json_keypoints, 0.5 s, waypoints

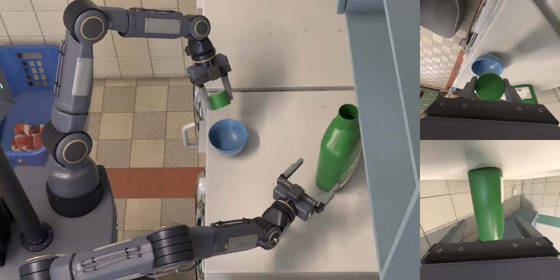R 730 123 115, 66 75 0, -75 66 0, 110. L 469 364 135, 27 -48 -83, 87 50 0, 57. Camera 519 -836 1719, -4 56 -83, 100 1 -4
{"right": {"points": [650.4, 33.3, 115.4, 778.5, 80.3, 115.5, 681.1, 166.3, 115.4]}, "left": {"points": [436.0, 422.2, 234.7, 502.4, 383.1, 134.9, 435.4, 344.9, 135.1]}}

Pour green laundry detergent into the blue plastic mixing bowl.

{"right": {"points": [669.9, 57.3, 113.1, 798.4, 103.4, 112.6, 701.5, 190.0, 112.7]}, "left": {"points": [436.7, 422.8, 234.7, 498.9, 381.4, 134.9, 440.3, 348.0, 135.1]}}
